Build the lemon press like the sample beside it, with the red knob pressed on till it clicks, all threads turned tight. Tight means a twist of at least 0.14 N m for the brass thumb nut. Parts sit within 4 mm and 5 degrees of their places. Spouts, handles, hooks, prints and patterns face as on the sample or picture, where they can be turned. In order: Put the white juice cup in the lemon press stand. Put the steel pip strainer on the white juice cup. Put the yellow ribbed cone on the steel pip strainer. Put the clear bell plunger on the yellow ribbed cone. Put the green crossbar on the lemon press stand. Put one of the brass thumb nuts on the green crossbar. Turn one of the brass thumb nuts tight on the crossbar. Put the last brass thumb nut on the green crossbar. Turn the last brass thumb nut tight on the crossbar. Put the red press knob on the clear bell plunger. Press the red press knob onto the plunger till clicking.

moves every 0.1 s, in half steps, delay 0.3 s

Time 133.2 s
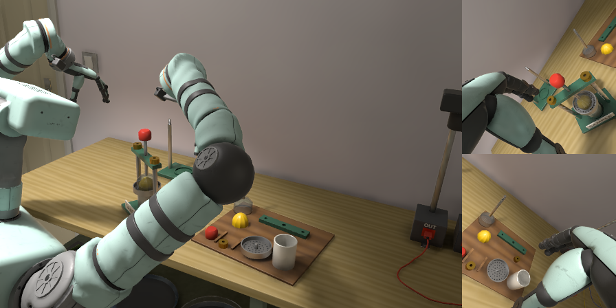C523 R493589477501600501570499571081t513490603i518589604m503590605e498565391 L409580522501600501430501429081t513510603i518411604m503410605e333578523

R500454497e489456499 L499452499e496452490
R500458497e490458498 L500456497e498454491
R500460497e492458500 L500460497e497456494
R500458497e492458500 L501458499e497454494
R501456499e489456499 L501454499e499452493
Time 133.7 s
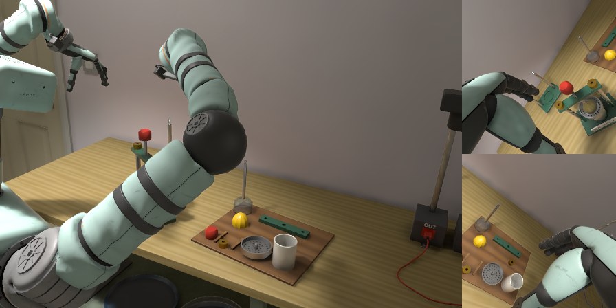C523 R493577477501600501570499571081t513490603i518589604m503590605e494552390 L409568523501600501430501429081t513510603i518411604m503410605e331565521

R501458499e489458499 L500456497e499456493
R499460499e492462500 L500460497e497460494
R500458497e491460502 L499458499500500500500e500458494
R500460497499500501500e493460501 L499460499e499458496
R500458497e493458501 L500458497e499456496
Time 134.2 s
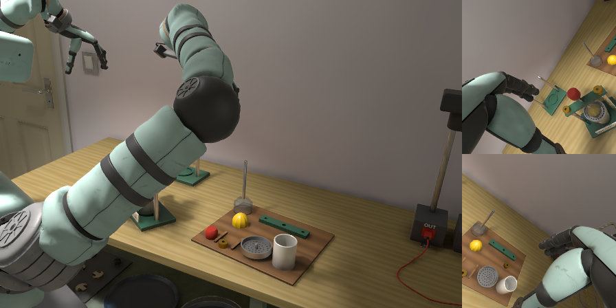C523 R493566477501600501570499571081t513490603i518589604m503590605e492540389 L409557523501600501430501429081t513510603i518411604m503410605e330552518

R500454497e492456500 L500454497e500454494
R500456497e493458501 L500454497e500454494
R500458497e493460501 L500456497e502456496
R501460499e493460501 L501460499e502458496
R501460499e496462501 L501460499e502460496
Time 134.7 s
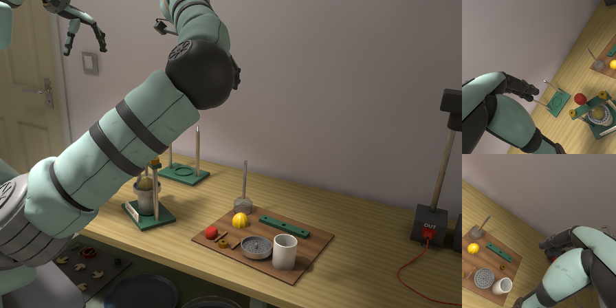C523 R493555477500600500570500571081t513490603i518589604m503590605e489528389 L409546523501600500430501429081t513510603i518411604m503410605e330540517

R499460499e496462501 L500460497500500500500e500458497
R499460499e496460501 L500460497e500458497
R500460497e496460501 L500460497e501458499
R500460497e497460500 L500460497e501460499
R500464497e499462501 L500464497e500460500
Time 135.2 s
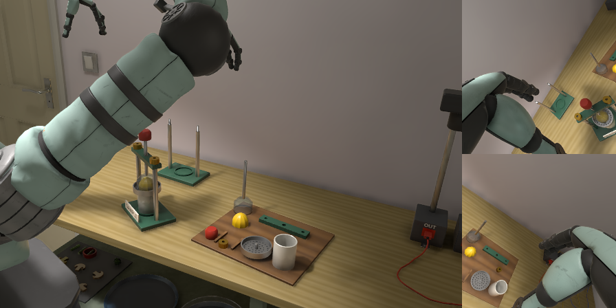C523 R493546478500600500570500571081t513490603i518589604m503590605e488520389 L409536523501600500430501429081t513510603i518411604m503410605e329531516

R500472497e501466501 L500470497e497464500
R500478497e500474500 L499478499e500474500
R500486497e499486501 L499486499499500501500e503486500
R500494497 L500492497
hold
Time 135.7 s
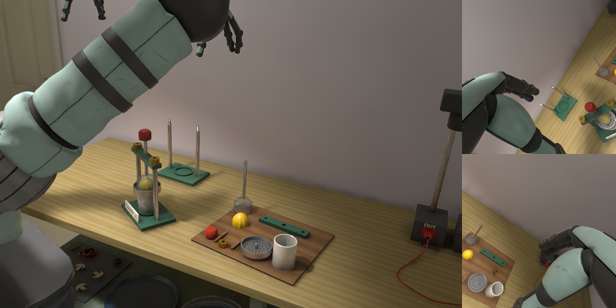C523 R493537478500600500570500571081t513490603i518589604m503590605e487509388 L410527523501600500430501429081t513510603i518411604m503410605e329520515

hold
hold
hold
B501501497
B502502490
B505505479
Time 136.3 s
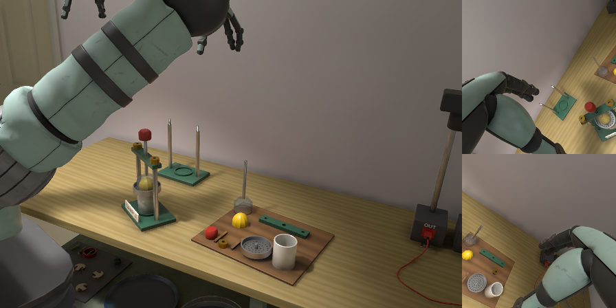C523 R494536478500600500570500571081t513490603i518589604m503590605e487507388 L410526524500600499430500429081t513510603i518411604m503410605e329518515

B508507467
B511509456
B513511447
B515513440
L498496499 B516514433
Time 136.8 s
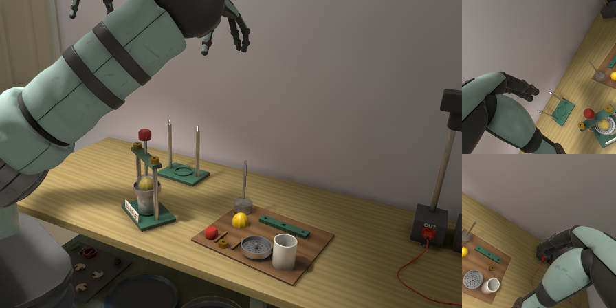C523 R499536472500600500576500565081t513490603i518589604m503590605e485507383 L419526524500600500425500434081t513510603i518411604m503410605e340518525

B517515428
B518516424
B519516423
B519516424
B519516426
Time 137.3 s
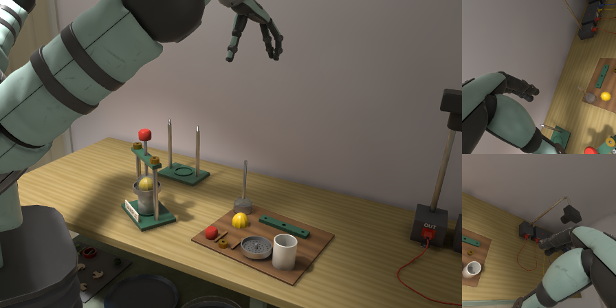C523 R513536454500600500590500545081t513490603i518589604m503590605e477507370 L449526524500600499411500455081t513510603i518411604m503410605e374518544

B518515430
B516513435
B514512442
B512511450
B510509459
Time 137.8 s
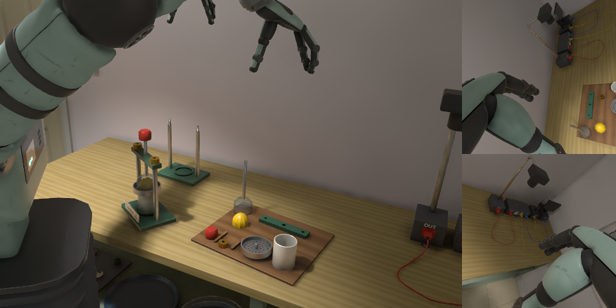C523 R523536432500600500598500520081t513490603i518589604m503590605e468507360 L479526516500600499402499480081t513510603i518411604m503410605e407518554

B507506470
B504504482
B502502493
hold
hold
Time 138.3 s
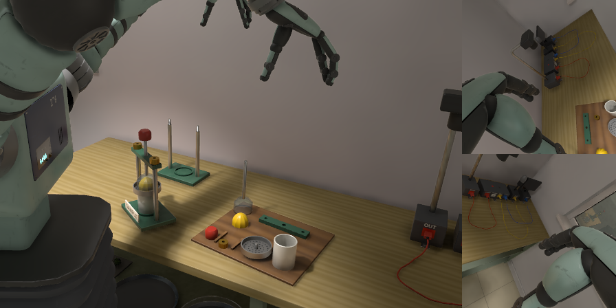C523 R526536414500600500600500502081t513490603i518589604m503590605e458507354 L498526505500600500400500498081t513510603i518411604m503410605e435518556

hold
hold
hold
hold
R498508498e500508502 L498508500e502510500
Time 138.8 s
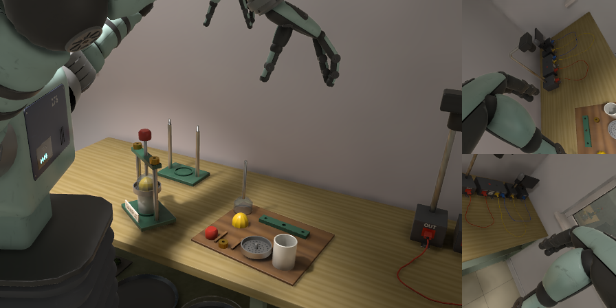C523 R526536413500600500600500501081t513490603i518589604m503590605e458507354 L498526505500600500400500499081t513510603i518411604m503410605e435518556

R496520498e500520502 L496520498e502524500
R496526498e500528502 L496524498e504530498
R496516500e500522502 L496516498e504524498
Re500508502
hold
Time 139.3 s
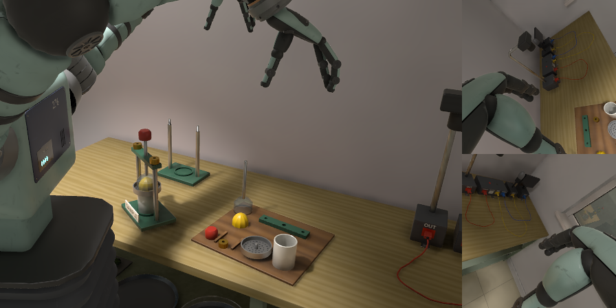C523 R526540413500600500600500501081t513490603i518589604m503590605e458510354 L499530505500600500400500499081t513510603i518411604m503410605e435522556

hold
hold
hold
E504503
E523517
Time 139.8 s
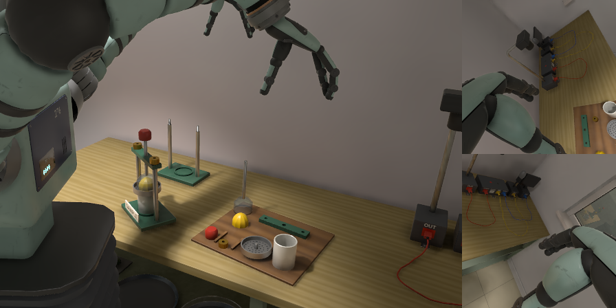C523 R526541414500600500600500501081t513490603i518589604m503590605e458511354 L499531505500600500400500499081t513510603i518411604m503410605e435524556

E553541
E587568
E614588
E627598
E624595
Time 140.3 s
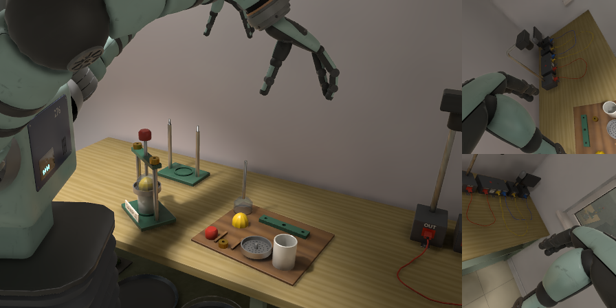C523 R526541414500600500600500501081t513490603i518589604m503590605e458511354 L499532505500600500400500499081t513510603i518411604m503410605e436524556

E604580
E571554
R497498497
hold
hold
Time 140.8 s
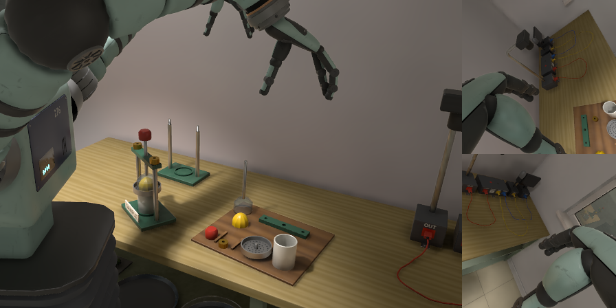C523 R526541414500600500600500501081t513490603i518589604m503590605e458511354 L499532505500600500400500499081t513510603i518411604m503410605e435524556

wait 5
Li501500500
Lm501500500
Li502500500m502500500
hold
hold
hold
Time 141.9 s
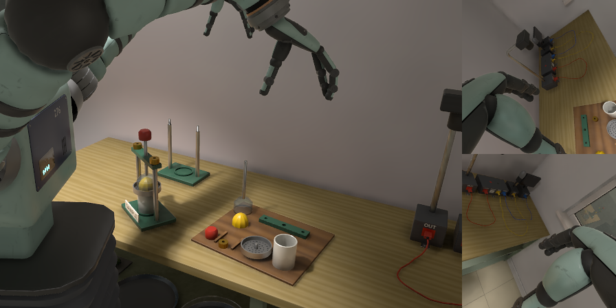C523 R526541414500600500600500501081t513490603i518589604m503590605e458511354 L499532505500600500400500499081t513510603i519411604m504410605e436524556

hold
L500500497i500501500
L511512491t500496501i500507501m500505500
L526530485500498500500i500506501
L536556482500496500500t500496501m500505500
L540578479500496500500t500495501i500502500m500501500
L538590480t500489502i500505501m500503501
L536592482499496498500t500497500i500501500m500502500
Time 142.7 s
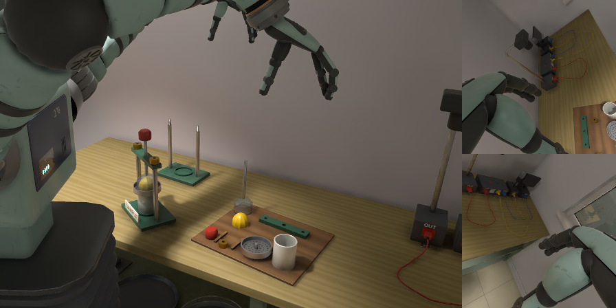C523 R526541414500600500600500501081t513490603i518589604m503590605e458511354 L502535503500600500400500498079t513507604i520417605m505414605e438525555

L534592481t500493501i500503501m500505500
L532592482502498499500t500504499i500497500m500500499
L532594482502498499500m500499500
L532594482499496498500i500498499
L532594482
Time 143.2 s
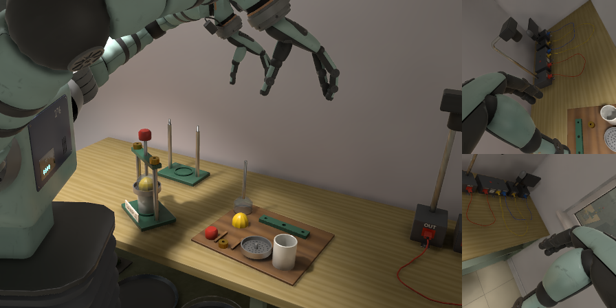C523 R526541414500600500600500501081t513490603i518589604m503590605e458511354 L514563498499600500400499494067t513499606i520420606m505419605e448535555

L530594484500498500500
L530594484
L530594484500498497500
L529594485500496497500
L528594483
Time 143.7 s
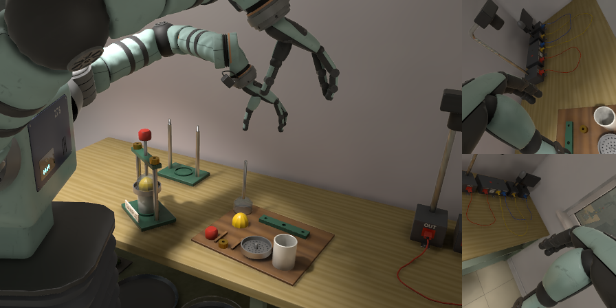C523 R526541413500600500600500501081t513490603i518589604m503590605e458511354 L523587494499600500400499492073t513503605i520418605m505417605e455545553

L529596485500498500500
L529596485500496500500
L529596485
L527594486500498497500e522556467
L526594487500496497500
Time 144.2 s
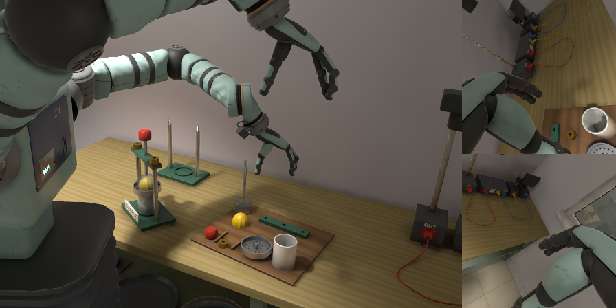C523 R526541413500600500600500501081t513490603i518589604m503590605e458511354 L532617490499600500401499489073t513503605i520418605m505417605e465563545

L524590489
L518572491499498498500
L511552494499496498500
L504526499
L500504500502500499500
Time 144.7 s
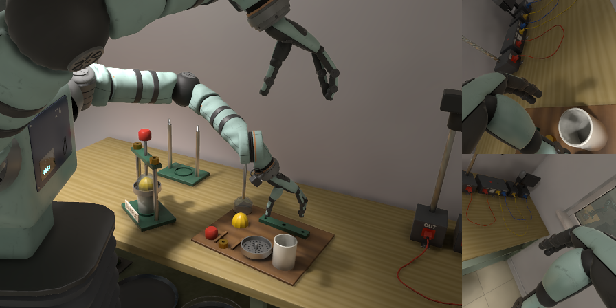C523 R526541413500600500600500501081t513490603i518589604m503590605e458511354 L540643486499600500401499487073t513503605i520418605m505417605e470578537

hold
hold
L497496500
hold
L498506501
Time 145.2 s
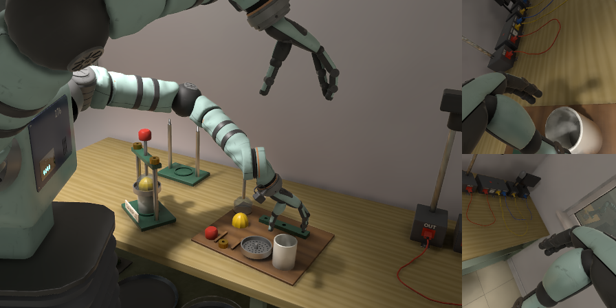C523 R526541413500600500600500501081t513490603i518589604m503590605e458511354 L541649486500600500401500486073t513503605i520418605m505417605e470581535

L500524503
L501540504
L500550503
L498546501
L497538500e500520484
L497524500e501512489
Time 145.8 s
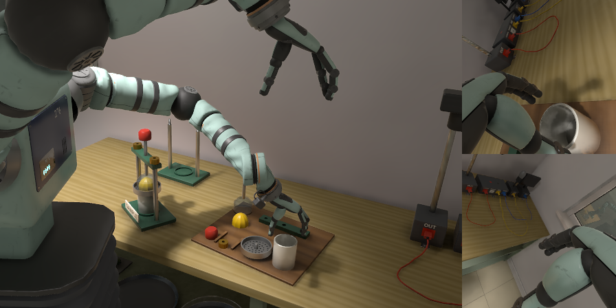C523 R526541413500600500600500501081t513490603i518589604m503590605e458511354 L542656486500600500401500486073t513503605i520418605m505417605e470586533

L497510500e502506493
hold
hold
hold
hold
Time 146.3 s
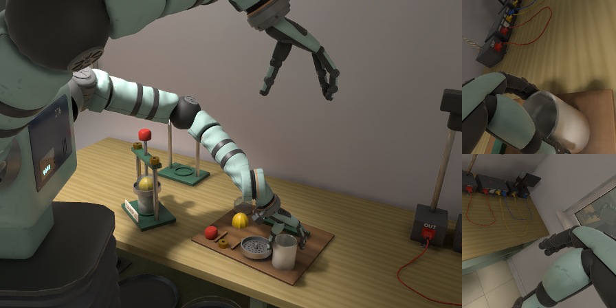C523 R526541413500600500600500501081t513490603i518589604m503590605e458511354 L542664486500600500401500486073t513503605i520418605m505417605e470589531

hold
L496492498
hold
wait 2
Lt500496500i500506500m500505500
hold
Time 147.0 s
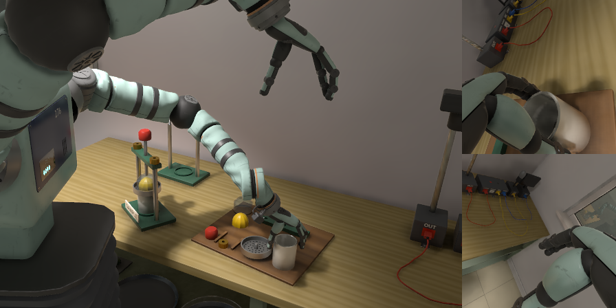C523 R526541413500600500600500501081t513490603i518589604m503590605e458511354 L542663486500600500401500486073t513503605i520418605m505417605e470588531

Lt500496500i500506500m500505500
Lt500496500i500506500m500505500
Lt500496500i500506500m500505500
Lt500496500i500506500m500505500
Lt500501500i500500501m500505500
Lm500505500
Lt500493500i500504500m500502499
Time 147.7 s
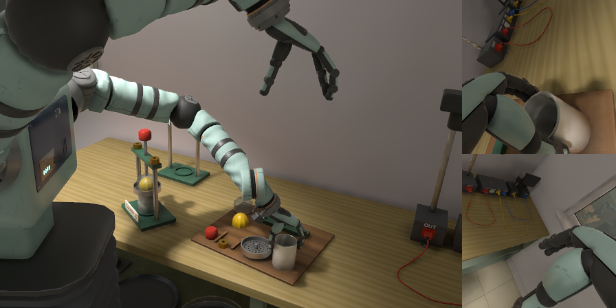C523 R526541413500600500600500501081t513490603i518589604m503590605e458511354 L542663486500600500401500486058t513497605i520428605m505426605e470588531

Lt500484500i500508499m500505499
Lt501477499i499511499m500507499
Lt501479499m500508499
Li499511499m500509498
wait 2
L497468502499496498500
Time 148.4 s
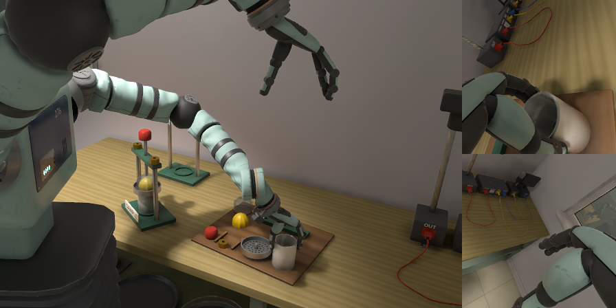C523 R526541413500600500600500501081t513490603i518589604m503590605e458511354 L542663486500600500401500486055t513496605i520429605m505428605e470588531

L493440508499494498500
L481422525500490500500
L471416543500484500500
L462418558500482500500
L455428569501482502500e468448556
L453438576501482502500e460448557
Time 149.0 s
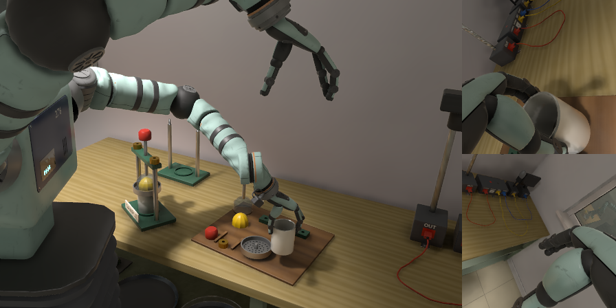C523 R526541413500600500600500501081t513490603i518589604m503590605e458511354 L539651490501600500402500479055t513496605i520429605m505428605e469583537

L451444580501482502500e454454554
L449450581501482502500e445454556
L447452582500482500500
L447456582501482502500
L447456585500482503500
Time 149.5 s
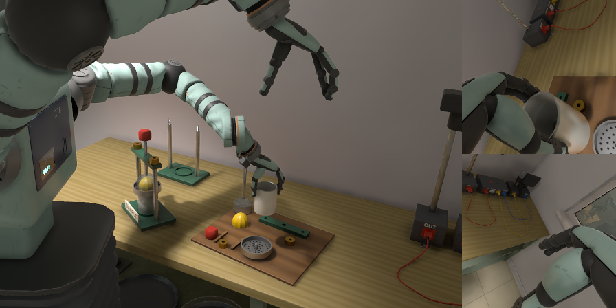C523 R526541414500600500600500501081t513490603i518589604m503590605e458511354 L526632512501600500408501462055t513496605i520429605m505428605e455566556

L446462586498484501500
L446464586500484500500
L447464585501482502500
L446466586501482502500
L444468585501484502500
